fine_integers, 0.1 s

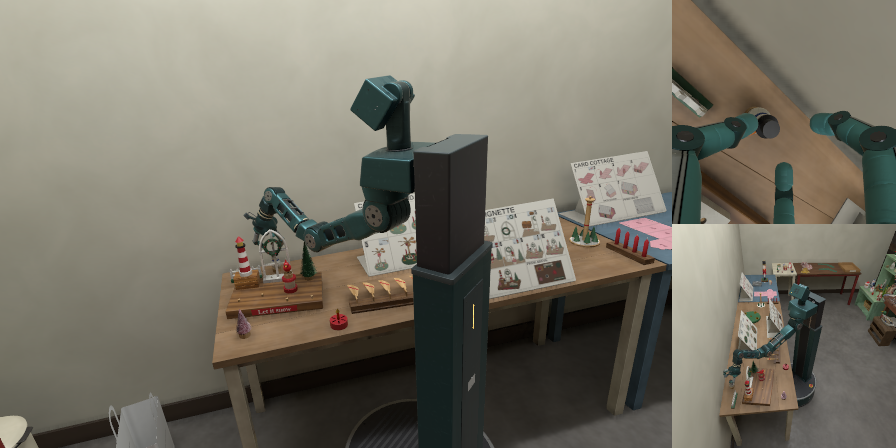R 722 -75 140, 30 -37 -88, -40 -88 24, 56, tips 0 -36 152, 31 18 152, -31 18 152. Base. Camera -535 863 783, 64 -68 -36, -75 -65 -10
72204,-7458,14021,27183,-5085,5373,5574,0,-3617,15233,3127,1805,15245,-3139,1812,15205,0,0,0

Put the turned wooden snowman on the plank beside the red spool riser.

72220,-7680,12768,27178,-5115,5387,5587,0,-3575,15232,3122,1779,15238,-3067,1797,15195,1,0,3
